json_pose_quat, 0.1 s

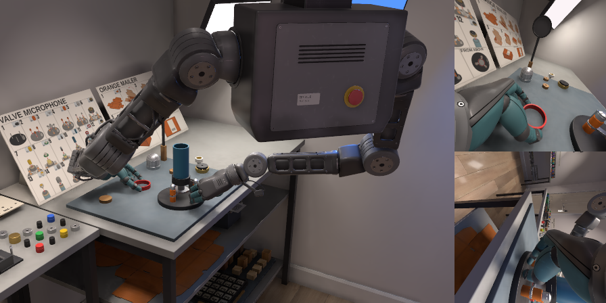R 358 168 37, 67 40 -62, -50 87 2, 5, tips 14 32 124, 16 60 125, 6 44 74, -10 40 66. L 541 317 25, -20 -74 -64, -97 26 -1, 37, tips 15 -10 124, 15 -81 125, 6 -44 74, -10 -40 66. Base. Camera -975 498 738, 89 -28 -37, -29 -96 3
{"right": {"position": [0.358, 0.168, 0.037], "rotation": [0.418, -0.229, 0.871, 0.120], "gripper": 0.005, "thumb": [0.014, 0.032, 0.124], "index": [0.016, 0.060, 0.125], "middle": [0.006, 0.044, 0.074], "ring": [-0.010, 0.040, 0.066]}, "left": {"position": [0.541, 0.317, 0.025], "rotation": [0.333, 0.550, -0.721, 0.258], "gripper": 0.037, "thumb": [0.015, -0.010, 0.124], "index": [0.015, -0.081, 0.125], "middle": [0.006, -0.044, 0.074], "ring": [-0.010, -0.040, 0.066]}, "base": [0.000, 0.000, 0.000]}

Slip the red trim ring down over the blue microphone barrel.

{"right": {"position": [0.355, 0.163, 0.024], "rotation": [0.408, -0.234, 0.875, 0.111], "thumb": [0.020, 0.032, 0.124], "index": [0.017, 0.060, 0.125]}, "left": {"position": [0.540, 0.316, 0.024], "gripper": 0.020, "thumb": [0.015, -0.021, 0.124], "index": [0.016, -0.070, 0.125], "middle": [0.006, -0.044, 0.071], "ring": [-0.010, -0.040, 0.063]}}
